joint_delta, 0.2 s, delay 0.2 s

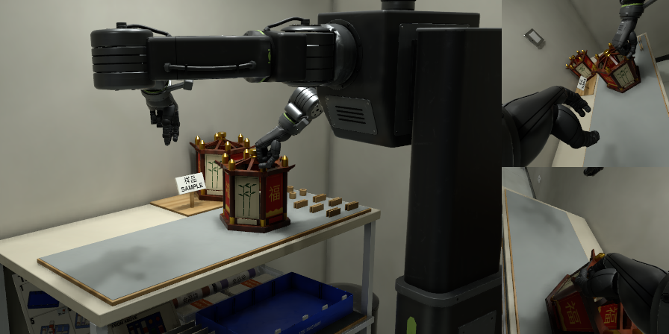R joints 84 33 -108 117 42 -49 59, 444 3 176, 1 1 -100, 71 71 1, 0, tips 29 54 85, 17 35 53, 4 33 53, -8 32 50, -19 32 46. L joints 91 82 -94 121 90 -51 -2, 450 275 285, 0 0 -100, -76 65 0, 34, tips 13 -16 104, 20 -63 106, 5 -63 105, -8 -34 56, -18 -33 50. Torso joints 816. Base. Camera -704 883 507, 79 -57 -22, -58 -81 0

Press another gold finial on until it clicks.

R532506504519540488494500t500500500i500500500m499501502r500500500l500500500 L498503499504497503501499t500500500i499500500m500500500r500499500l500500500 T503 B500500500
